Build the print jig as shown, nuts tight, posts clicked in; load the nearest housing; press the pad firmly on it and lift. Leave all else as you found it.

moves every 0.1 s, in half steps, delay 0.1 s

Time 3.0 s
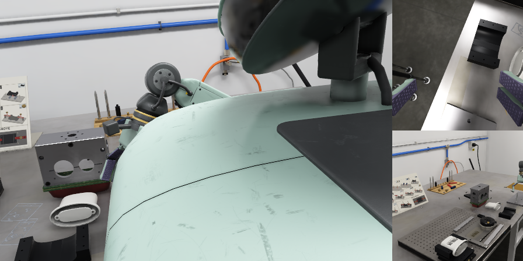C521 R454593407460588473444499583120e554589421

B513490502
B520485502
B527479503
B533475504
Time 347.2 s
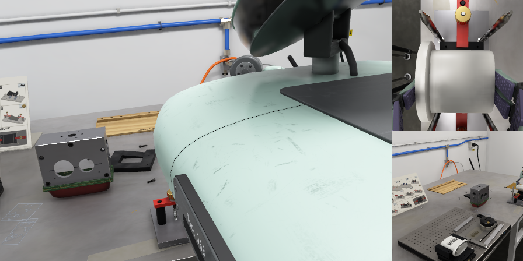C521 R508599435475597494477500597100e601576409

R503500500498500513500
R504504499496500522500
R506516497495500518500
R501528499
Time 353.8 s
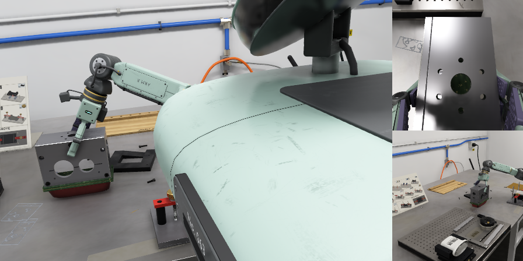C521 R406594482451587490480500598090e511570446

R500488503
R503474500
R522448491
R546418480
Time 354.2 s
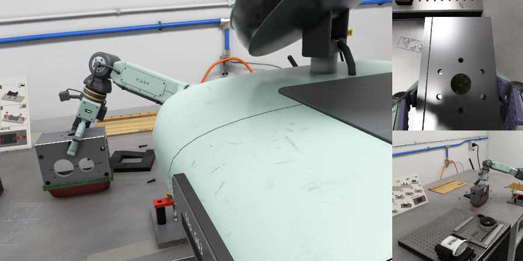C521 R406593482452587489480501598089e510570446

R567398470
R576390465499498501500
R576396465e552466489
R576400465e547478493
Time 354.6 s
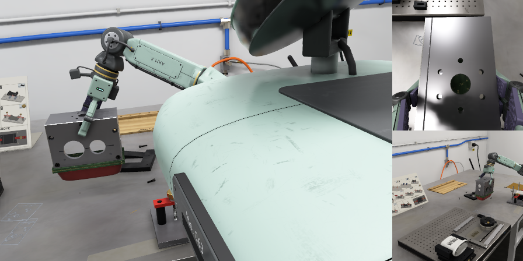C521 R419576476452587490480500598089e520562444

R576408465499498501500e549478489
R577412466e549472483
R583424464e559476482
R592438458497498503500e573482483
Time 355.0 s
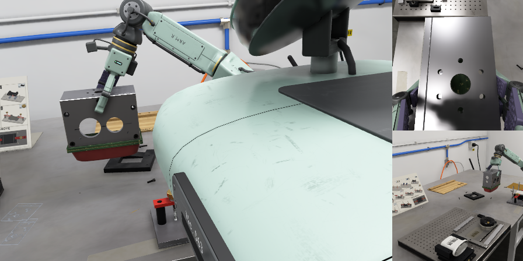C521 R435560470452587490480500598089e530557442

R599456455e586492482
R603470453e592504483
R605482455e592512480
R605484455497498500500e588512475
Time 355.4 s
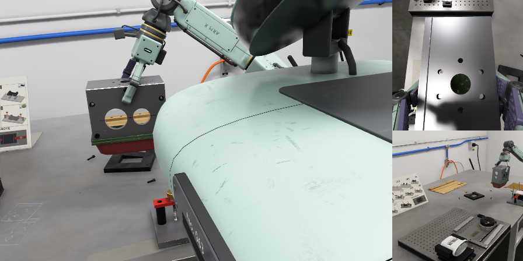C521 R455554461451587489479501598089e548556439

R606484454e585518472
R608484452497498500500e585516467
R606486454e586512458
R607486455497498500500e582514454
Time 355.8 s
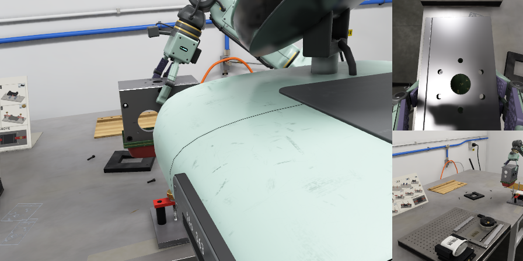C521 R476553451452587488479501598089e566559433

R603484456e572520457
R605484455497498500500e569526457
R597484459e560526460
R590486463e558516451
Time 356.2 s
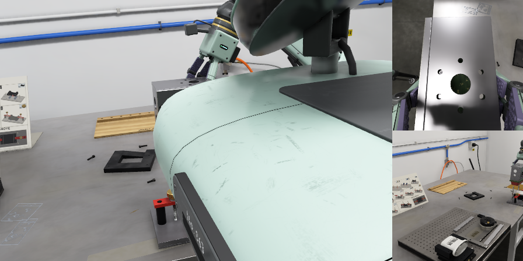C521 R497553442452587488478502598089e582563424

R557488476497498503500e540506461
R523488490e517500483
Re500498497
hold
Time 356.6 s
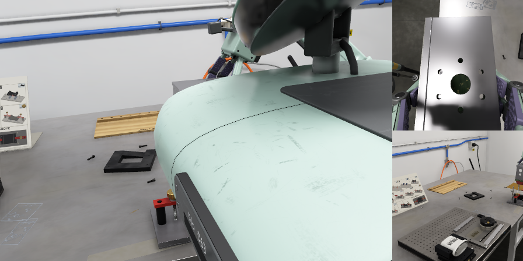C521 R506552438452587487477502597089e590565417

hold
hold
R503488497
R503486497
hold
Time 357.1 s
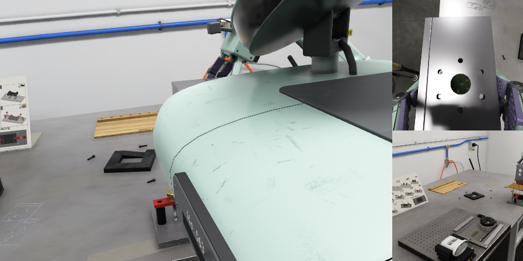C521 R506552438452587487477502597089e590565417

hold
hold
R501504499
R500518497e512516495
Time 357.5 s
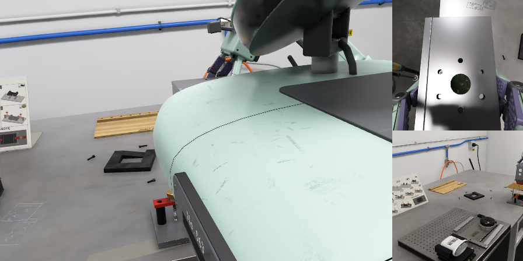C521 R506552438452587487477502597089e590565417

R501528499e519512483
R504528499e523500472
R504528499e521508479
R503530497e515516490
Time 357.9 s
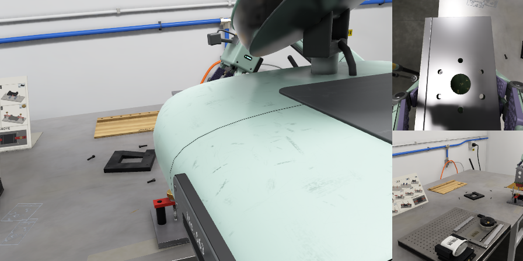C521 R506559438451586487477502597089e594568414

R503530500e513524496
R503530500497500500500e511522498
R504528499e512520495
R503528497
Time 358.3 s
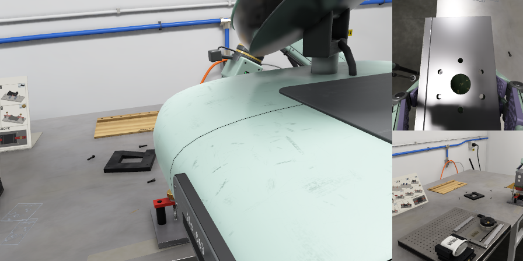C521 R506568438451586487477502597089e597573413

R503522497
R501514499
R504510499
R503518500
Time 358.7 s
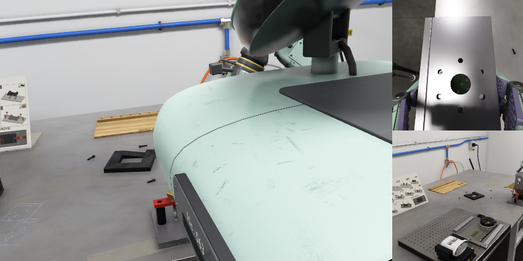C521 R506574438452586486477503597089e598577412

R503524500
R501530499
R501538499
R501542499
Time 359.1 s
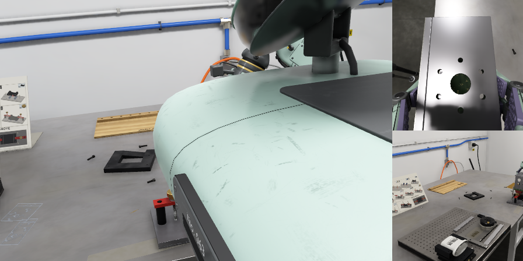C521 R506575438450586486477502597089e599579412

R501546499
R500548497
hold
R497538497
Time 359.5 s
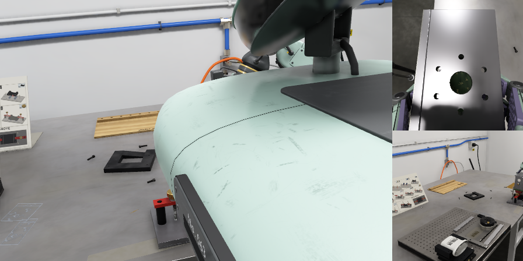C521 R507578438451586487477502597089e600580412

hold
hold
hold
R496522498
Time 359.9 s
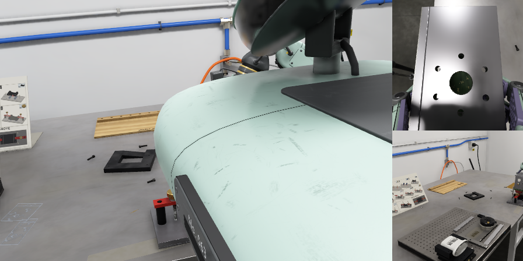C521 R507578438453587486477503597089e599580412

R496508498
R496498498
R496486498
R497476497
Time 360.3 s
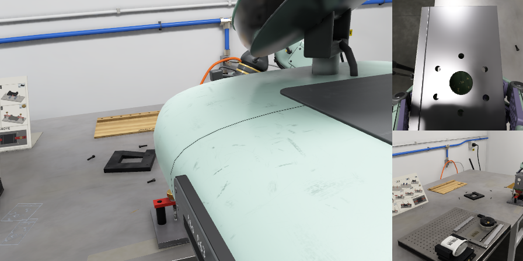C521 R507577438453587486477503597089e599579412

R500466497
R501458499
R501452499
R501442499
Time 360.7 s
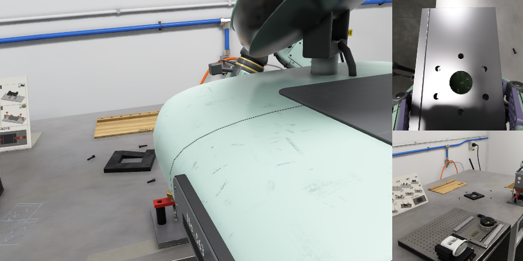C521 R506573438452587486477503597089e598576413

R501430499
R501422499e483454499
R501424499e482454498
R501424499e479454497
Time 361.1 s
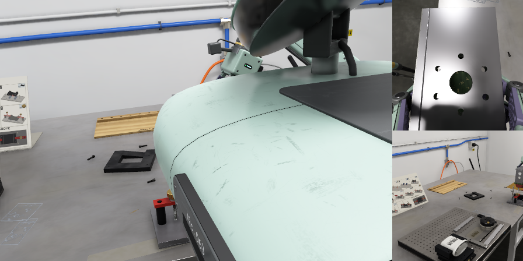C521 R506561438452587486477503597089e594568414

R501428499e477460502
R501450499e486474499
R501476499e497490497
hold
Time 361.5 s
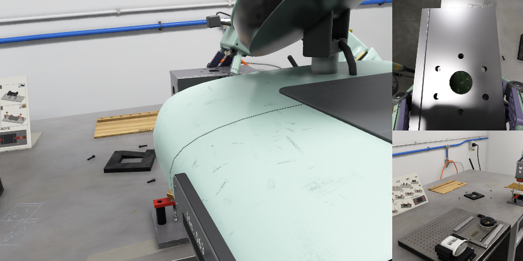C521 R506549438452587486477503597089e590560414

hold
hold
hold
R501490499
R501492499
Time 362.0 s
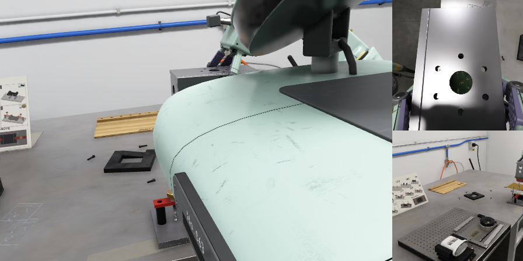C521 R506549438452587486477503597089e590560413

hold
hold
hold
R463494522
R425500545
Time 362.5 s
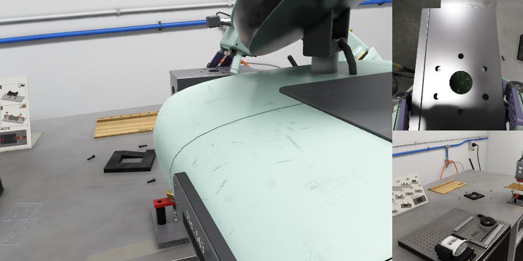C521 R506549438452587486477503597089e590560413

R400508559
R405516555499502501500
R411518553
R409518554
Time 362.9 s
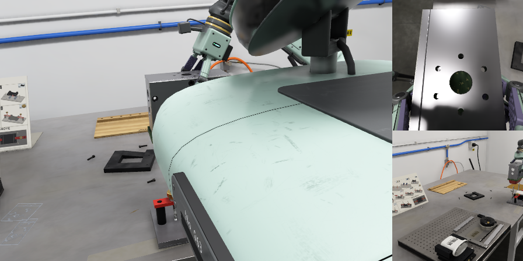C521 R489553449452587486477503597089e579557423

R408518556501502501500
R406518554
R408516553500502503500e418514549
R408516553e414520548
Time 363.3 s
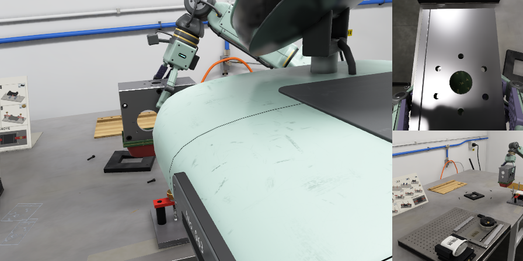C521 R470559460452587487478503598089e565556432

R409524554499502501500
R415532549
R431554534501502501500
R455570519
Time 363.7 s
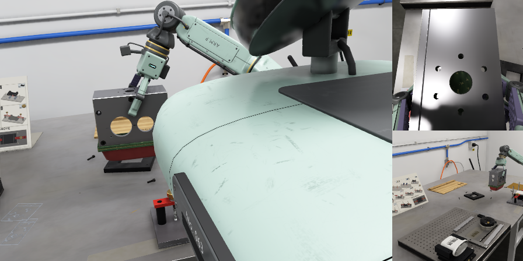C521 R451566472452587487479504598089e547560441

R480550507
R497510500
R504486496499500501500
R504484496
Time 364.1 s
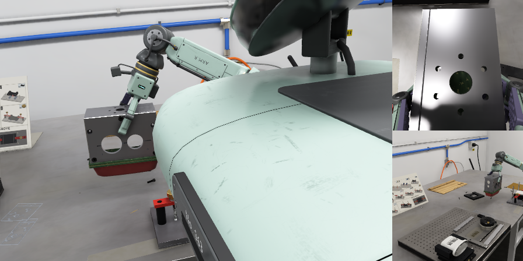C521 R444578475452587488480503598089e545565444

hold
Re505480490
Re510462481
Re511452474
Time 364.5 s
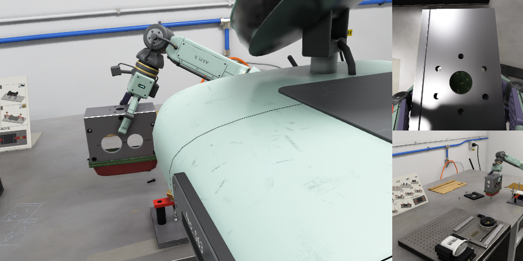C521 R444578475451587487480503598089e546564443

Re506456476
hold
hold
hold
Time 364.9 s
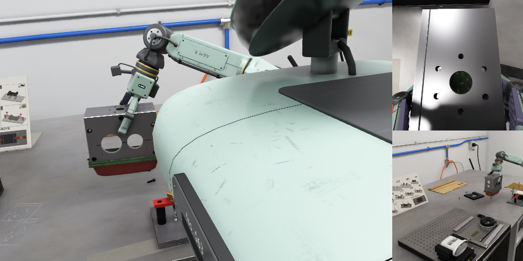C521 R444578474451586487480503598089e547556439

R470516505e475534523
R434540510e442562541
R406546514e419556538
R399528515
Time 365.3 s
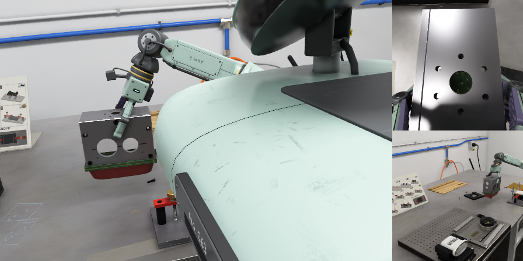C521 R438583476452587488480502598089e542562443

R399512515
R397514517
R410520516
R429522510
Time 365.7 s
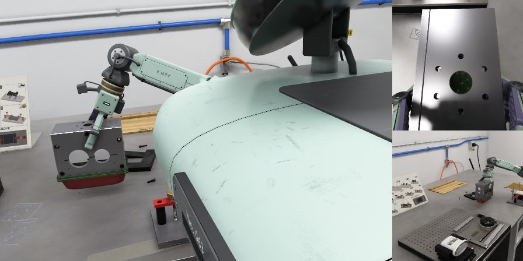C521 R417590480452587487480503598089e521567446

R461520505
R490514501
R504504499
hold
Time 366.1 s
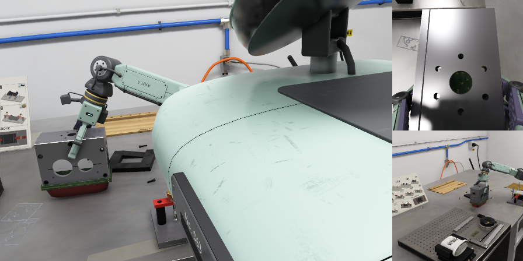C521 R406596482451586487480503598089e511570446

hold
R501508499500500497520
hold
hold
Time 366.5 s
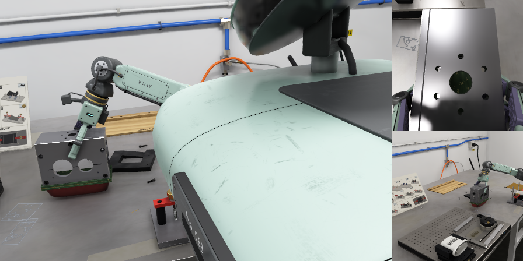C521 R406596481451586488480503598092e511571446

hold
hold
hold
R500498500
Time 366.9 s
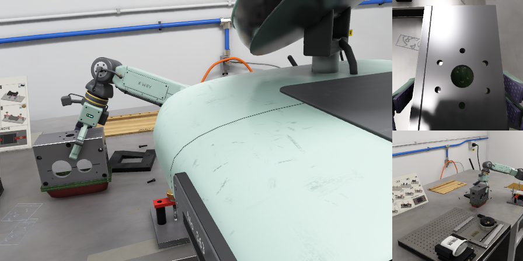C521 R406597481452587488480503598113e511571446

R500478500
R500454500
R503440500
R507438502
